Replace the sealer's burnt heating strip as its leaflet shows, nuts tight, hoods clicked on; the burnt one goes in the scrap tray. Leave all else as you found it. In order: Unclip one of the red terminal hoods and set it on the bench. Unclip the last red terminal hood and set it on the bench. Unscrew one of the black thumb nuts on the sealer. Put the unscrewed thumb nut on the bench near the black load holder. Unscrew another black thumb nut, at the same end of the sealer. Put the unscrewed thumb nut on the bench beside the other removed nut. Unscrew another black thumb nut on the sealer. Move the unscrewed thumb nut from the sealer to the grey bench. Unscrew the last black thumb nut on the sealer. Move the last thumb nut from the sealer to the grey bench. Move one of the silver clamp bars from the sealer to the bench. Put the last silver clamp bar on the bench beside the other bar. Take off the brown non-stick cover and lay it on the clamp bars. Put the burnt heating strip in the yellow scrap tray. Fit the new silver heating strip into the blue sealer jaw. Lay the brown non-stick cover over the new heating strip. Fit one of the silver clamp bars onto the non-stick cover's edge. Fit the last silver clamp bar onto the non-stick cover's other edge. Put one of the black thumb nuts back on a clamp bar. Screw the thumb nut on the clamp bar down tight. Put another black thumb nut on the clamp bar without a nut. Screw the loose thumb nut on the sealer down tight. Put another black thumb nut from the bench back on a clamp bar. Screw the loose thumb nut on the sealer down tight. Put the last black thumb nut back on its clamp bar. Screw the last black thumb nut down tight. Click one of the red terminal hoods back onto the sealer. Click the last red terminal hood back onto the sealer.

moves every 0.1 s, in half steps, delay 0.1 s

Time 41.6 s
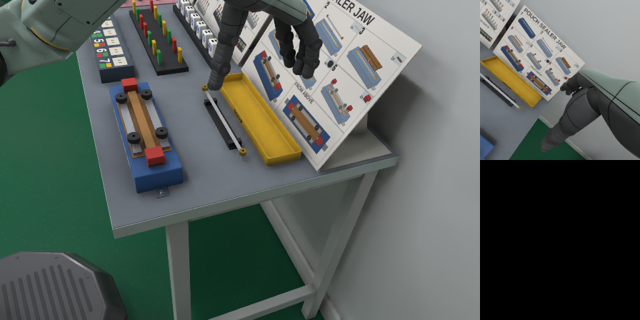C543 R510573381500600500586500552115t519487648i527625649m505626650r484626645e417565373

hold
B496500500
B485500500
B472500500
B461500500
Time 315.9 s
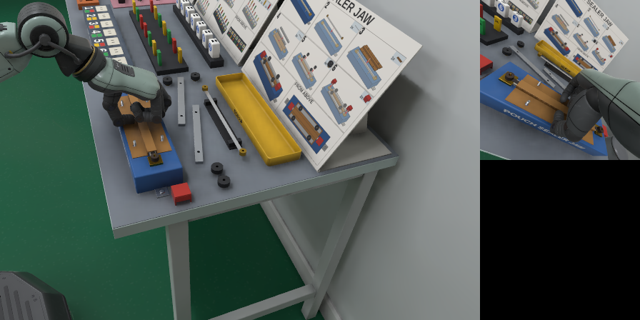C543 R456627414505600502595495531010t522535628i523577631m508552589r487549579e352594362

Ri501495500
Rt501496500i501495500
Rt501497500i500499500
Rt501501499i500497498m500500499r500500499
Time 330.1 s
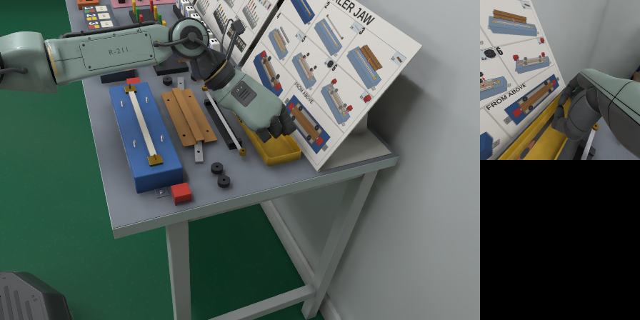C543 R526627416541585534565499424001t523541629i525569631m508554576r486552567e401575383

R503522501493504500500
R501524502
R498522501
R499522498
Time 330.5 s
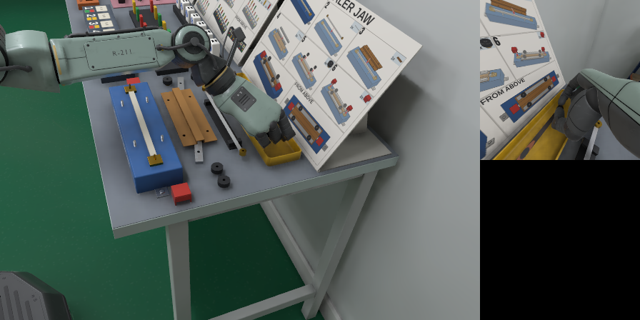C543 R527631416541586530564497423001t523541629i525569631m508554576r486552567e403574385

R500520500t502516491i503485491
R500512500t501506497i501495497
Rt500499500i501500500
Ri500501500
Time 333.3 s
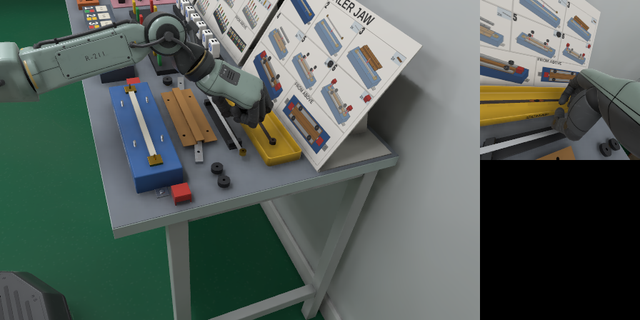C543 R509628425516597518597487482001t523541628i524571630m508552589r486548579e392582380

R465502520482460498500
R465500520482458495500
R465500520482460495500
R469500518484464494500
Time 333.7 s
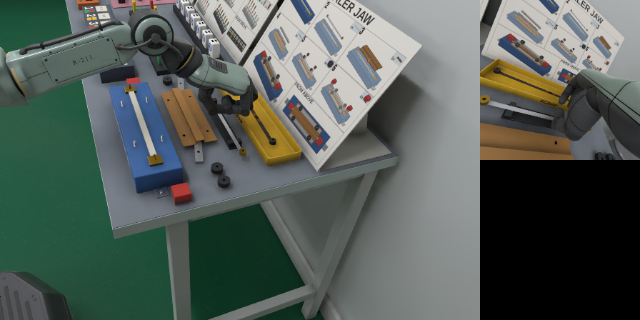C543 R501628429515598508598484515002t523541628i524572631m508552590r486548579e387584379

R483500511492478495500
R495502503
hold
hold
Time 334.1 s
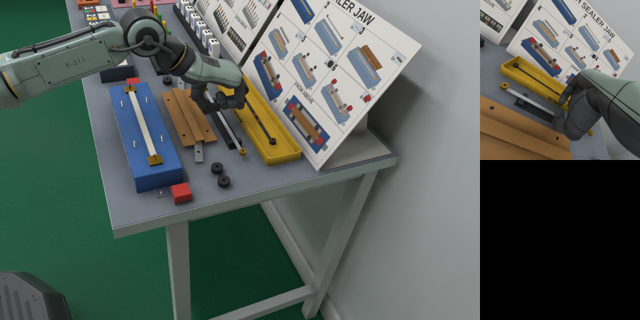C543 R498628431517598505594482529002t523541628i524572631m508552590r486548579e384586378

R500516500
R500530500
R500530500
R500522500
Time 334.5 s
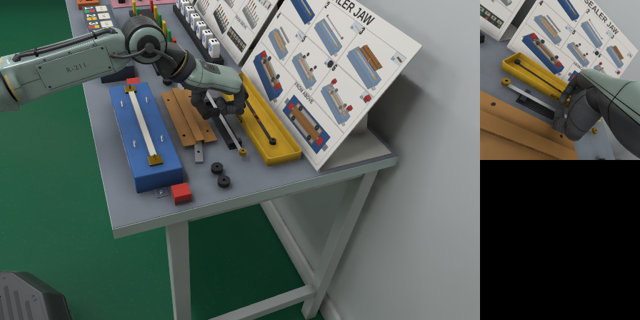C543 R498632431517598505594483528002t523541628i524572631m508552590r486548579e384586378

R500516500
R500512500
R500506500
hold
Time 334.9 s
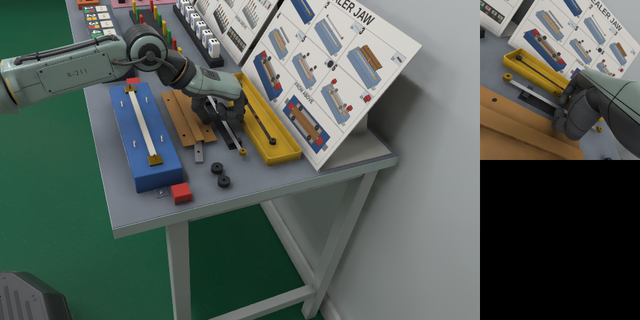C543 R498635431517598505594482528002t523541628i524572630m508552590r486548579e384586378

hold
R500504500t500502500i500499500
Rt500505500i500495500
hold
Ri500495500
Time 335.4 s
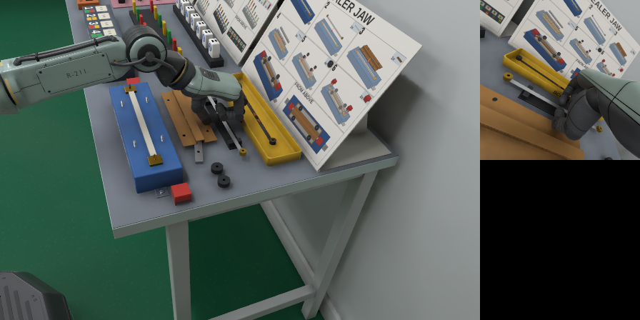C543 R498636431517598505594482528000t523543628i524570630m508552590r486548579e384586378

Rt500499500i500499500
Rt500501499i500498499m500500499r500500499
Rt500502498i500497498m500500497r500500497
Rt501504498i501497498m500500496r500500496
Rt500503499m500500496
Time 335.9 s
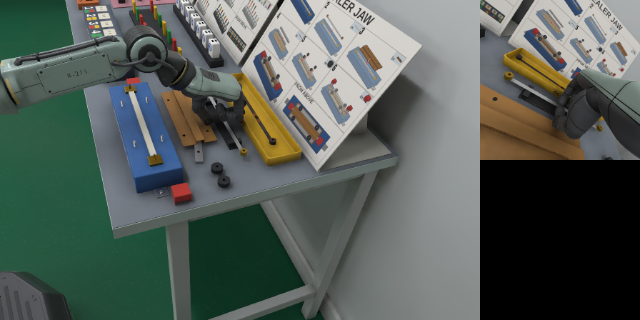C543 R498636431517598505594482528000t522545628i525567630m508552588r486548578e384586378

Rm500500497r500501497
Rm500501497
Ri500498500
R500498500r500500499
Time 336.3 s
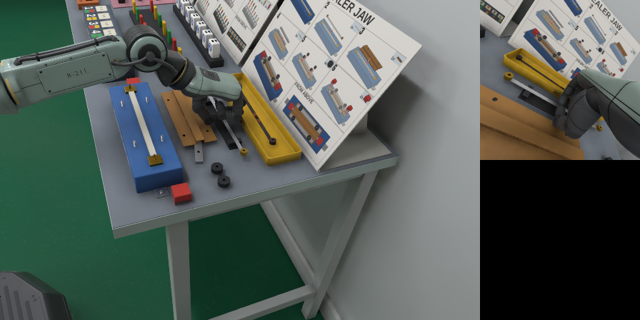C543 R498636431517598505594482528000t522546628i525566629m508552584r486549574e384586378

R500492500
R500486500t501502499
R500480500i500498499
R500476500
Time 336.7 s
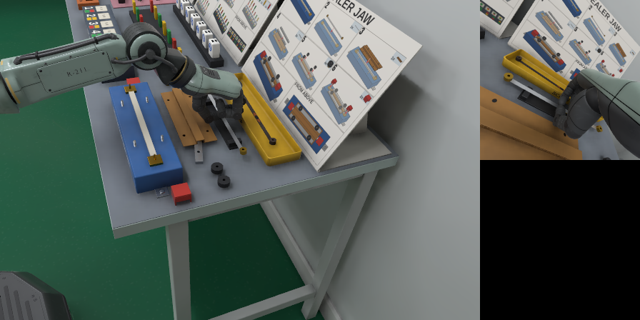C543 R498634431517598505594482528000t522546628i525566630m508553583r487549573e384586378

R500474500
R500484500
hold
hold
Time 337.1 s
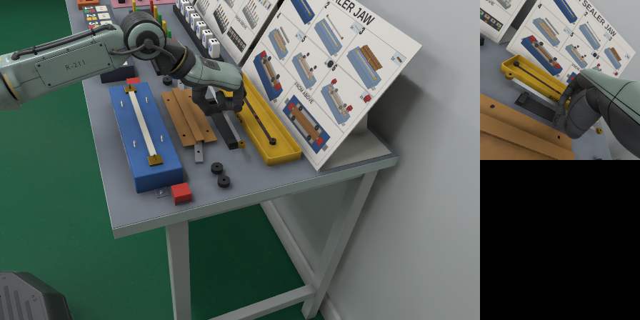C543 R498629431517598505594482528000t522547627i525565630m508553583r487549573e384586378

R500478500
R494456499
R468450487498498504500
R439460476497498507500
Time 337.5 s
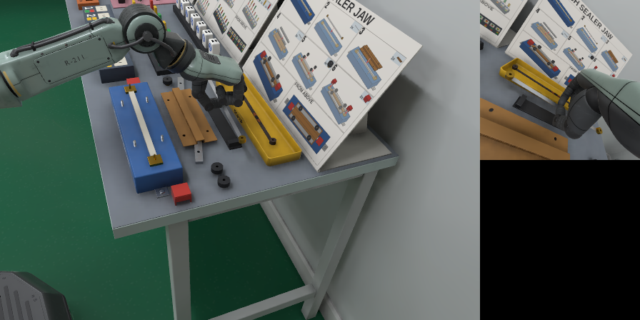C543 R498625431517598505594482528000t522547627i525565630m508553583r487549573e384586378

R420478466497498507500
R411494463495498508500
R408502462497498509500
R408502462497498509500
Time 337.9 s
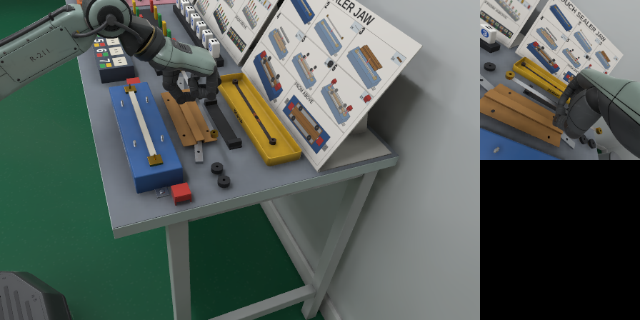C543 R481619424513599503594487530000t523547627i525565630m508553583r487549573e373590372

R409502464497496509500
R416504466497496509500
R438512474495498508500
R461518485
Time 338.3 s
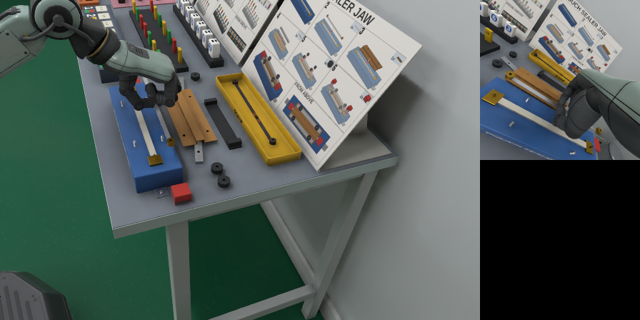C543 R461619416507600502594492532000t523546627i525565630m508553583r487549573e358594365

R484514494
R496506498499500503500
hold
hold
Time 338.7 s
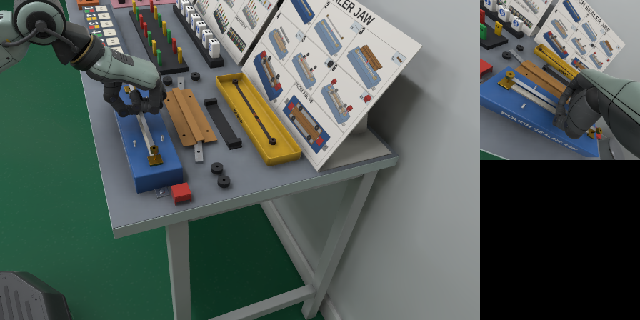C543 R456622414505600500594495533000t523546627i525565630m508553583r487549573e353594363

R500506500
R500512500499500503500
R500514500
R500512500
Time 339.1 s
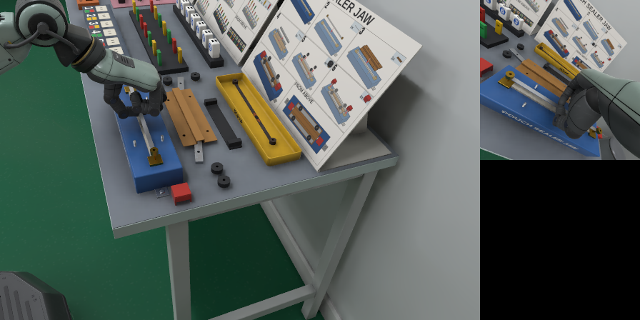C543 R456623414504600500594496533000t523546627i525565630m508553583r487549573e354594363

R500508500
hold
hold
R500504500
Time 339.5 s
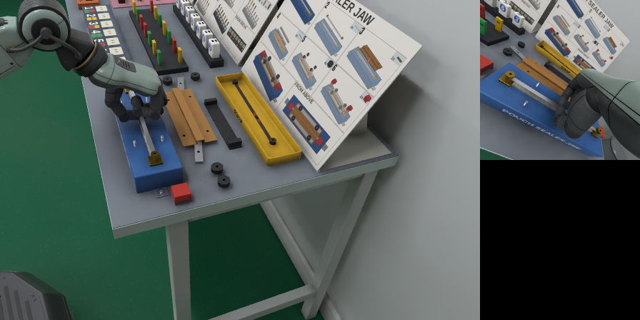C543 R456625414504600500594497533000t523546627i525565630m508553583r487549573e353594363

R500510500t500502500
R500508500t500501500i500499500
Rt500499500i500501500
hold
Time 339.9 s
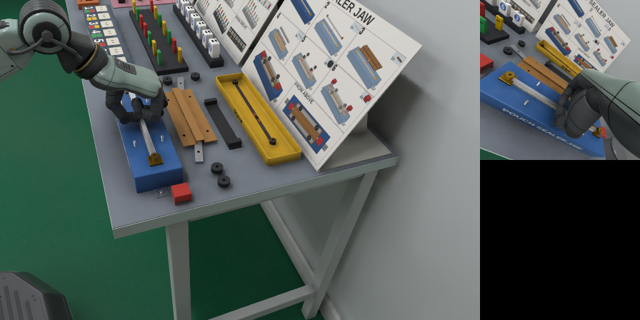C543 R456626414504600500594496533000t522546628i525565630m508553583r487549573e353594363

R500502500t500498500i500502500
Rt500498500
Rt500497500i499504501
Rt500498500
